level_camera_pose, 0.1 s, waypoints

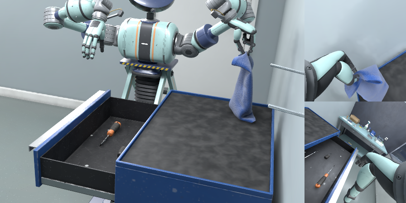R -212 438 1591, 0 100 0, -29 0 -96, 96, tips 15 -12 123, 21 106 124, 4 106 125, -13 107 122. L 376 360 1428, 15 99 -4, -95 15 29, 0, tips 16 -39 122, 16 -57 124, 7 -45 63, -10 -43 56. Camera 779, 2 38 93, 100 -6 0
R447610648500600500471500404096t500500500i500500500m500500500r500500500 L594590607515599496405515529000t500500500i500500500m500500500r500500500

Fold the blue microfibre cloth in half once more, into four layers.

R447609648500600500471500404096 L581601611510599497405511528000t501492497i502509497
